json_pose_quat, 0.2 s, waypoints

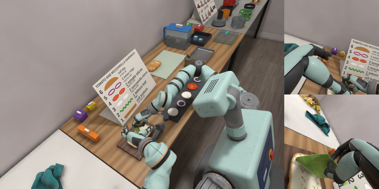R 558 99 107, 20 25 -95, 58 75 32, 0, tips 15 33 90, 16 46 92, 5 37 57. L 449 207 309, 40 -77 -49, -87 -49 6, 81, tips 13 10 103, 18 -89 104, 3 -89 105. Base. Camera 149 509 887, 47 -55 -69, -81 -58 -9
{"right": {"position": [0.558, 0.099, 0.107], "rotation": [0.053, 0.318, 0.934, 0.153], "gripper": 0.000, "thumb": [0.015, 0.033, 0.090], "index": [0.016, 0.046, 0.092], "middle": [0.005, 0.037, 0.057]}, "left": {"position": [0.449, 0.207, 0.309], "rotation": [0.277, 0.752, -0.422, 0.424], "gripper": 0.081, "thumb": [0.013, 0.010, 0.103], "index": [0.018, -0.089, 0.104], "middle": [0.003, -0.089, 0.105]}, "base": [0.000, 0.000, 0.000]}

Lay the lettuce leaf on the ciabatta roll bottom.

{"right": {"position": [0.551, 0.090, 0.098], "rotation": [0.052, 0.318, 0.936, 0.146], "thumb": [0.015, 0.036, 0.089], "index": [0.016, 0.043, 0.090]}, "left": {"position": [0.449, 0.208, 0.309], "rotation": [0.277, 0.753, -0.421, 0.423]}, "base": [0.000, 0.001, 0.000]}
